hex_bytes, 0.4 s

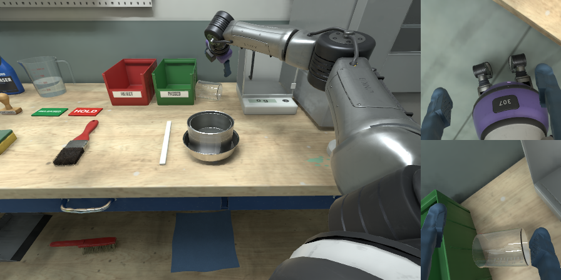R 29 197 818, 1 60 80, 64 61 -47, 100. L -284 51 201, 0 100 0, 70 0 72, 100. Camera 346, 0 56 83, 100 0 0

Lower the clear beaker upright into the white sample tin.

7AE88D8126D0744AFD07C800800800800800800000
